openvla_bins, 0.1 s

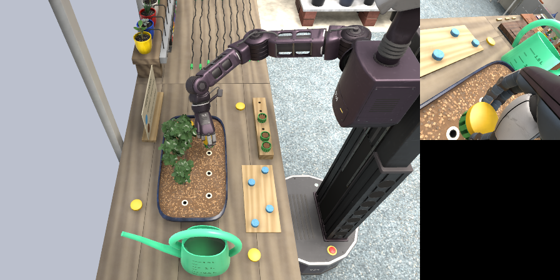R -3 -4 1137, 1 59 81, 26 78 -58, 35, tips 12 15 104, 20 62 105, 6 62 105, -8 34 48, -18 34 43. Base. Camera 1060, -1 -60 -80

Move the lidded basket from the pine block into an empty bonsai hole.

128 132 134 128 127 128 64 128 128 128 128 128 128 128 128 128 128 128 128 128 128 128 128 128 128
